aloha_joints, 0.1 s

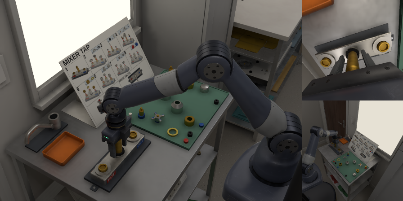R joints -34 49 67 0 64 26, 512 305 915, 0 0 -100, 14 -99 0, 54. Torso joints 496. Base. Camera -145 928 1917, 48 -59 -65, -77 -64 1
[-0.593, 0.855, 1.165, -0.001, 1.125, 0.454, 0.49, 0.496, 0.000, 0.000, 0.000]

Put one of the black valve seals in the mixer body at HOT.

[-0.592, 0.799, 1.134, -0.001, 1.212, 0.457, 0.49, 0.496, 0.000, 0.000, 0.000]
